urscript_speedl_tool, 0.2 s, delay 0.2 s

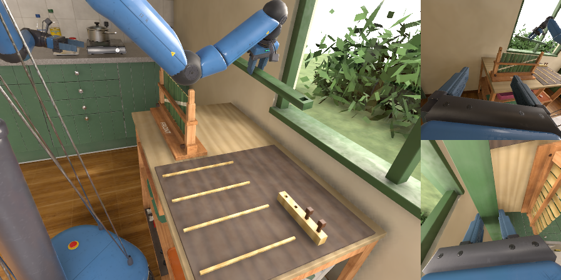R 189 231 932, -4 87 49, -91 17 -37, 35. L -645 270 1278, 98 14 10, 11 0 -99, 94. Base. Camera 589, 4 52 86, 100 -7 0

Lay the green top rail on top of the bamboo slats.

speedl(in_tool([-0.186, 0.129, 0.060, 0.00, -0.02, 0.07]), a=5) # right
rq_move(185) # right
speedl(in_tool([0.000, 0.000, 0.000, 0.00, 0.00, 0.00]), a=5) # left
rq_move(0) # left
set_base([0.000, 0.000, 0.00])
